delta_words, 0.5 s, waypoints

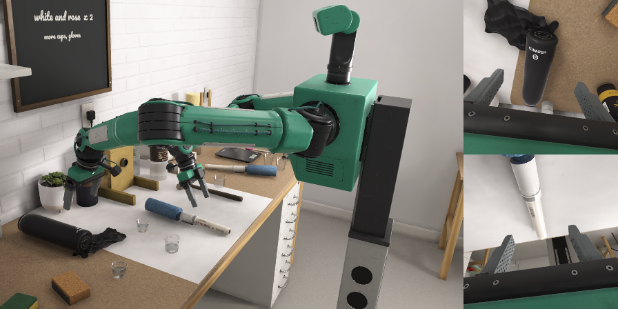R -69 687 1441, 40 90 -18, 42 -1 91, 80. L -427 604 1218, -25 96 10, -41 -1 -91, 106. Base. Camera 796, 2 33 94, 100 -7 0

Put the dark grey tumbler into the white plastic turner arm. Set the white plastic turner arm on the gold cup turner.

R right 7 down 17 near 7 tipaway 0 close 15 L left 15 down 17 away 7 B500500500
